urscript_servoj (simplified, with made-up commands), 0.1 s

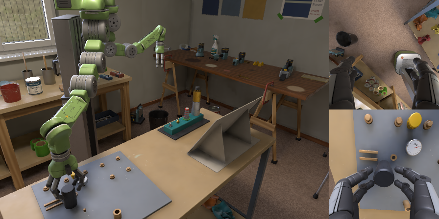R joints 93 37 20 31 146 108 10, 47 -764 85, 0 0 -100, 74 67 0, 48, tips 18 -32 147, 18 32 147, -18 32 147, -18 -32 147. L joints 38 -11 77 52 107 163 159, 415 455 233, 0 0 -100, 0 -100 0, 126, tips 18 74 147, 18 -74 147, -18 -74 147, -18 74 147. Torso joints 809. Base. Camera 360 -1446 751, 5 90 -44, 100 -4 2
right: servoj([1.6313, 0.6474, 0.3523, 0.5486, 2.5407, 1.8811, 0.1695])
right: rq_move(159)
right: set_thumb([0.018, -0.032, 0.147])
right: set_index([0.018, 0.032, 0.147])
right: set_middle([-0.018, 0.032, 0.147])
right: set_ring([-0.018, -0.032, 0.147])
left: servoj([0.6588, -0.1895, 1.3413, 0.9036, 1.8615, 2.8448, 2.7733])
left: rq_move(0)
left: set_thumb([0.018, 0.074, 0.147])
left: set_index([0.018, -0.074, 0.147])
left: set_middle([-0.018, -0.074, 0.147])
left: set_ring([-0.018, 0.074, 0.147])
set_torso([0.809])
set_base([0.000, 0.000, 0.0000])

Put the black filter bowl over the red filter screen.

right: servoj([1.6314, 0.6462, 0.3518, 0.5504, 2.5428, 1.8779, 0.1711])
right: rq_move(161)
right: set_thumb([0.018, -0.031, 0.147])
right: set_index([0.018, 0.030, 0.147])
right: set_middle([-0.018, 0.030, 0.147])
right: set_ring([-0.018, -0.031, 0.147])
